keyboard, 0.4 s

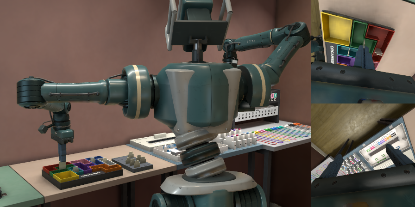R 335 200 1690, 0 100 0, -97 0 -24, 110. L -366 436 1430, 0 100 0, -60 0 80, 1. Base. Camera 516, 0 15 99, 100 0 0

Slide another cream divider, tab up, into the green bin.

L> f3 x1
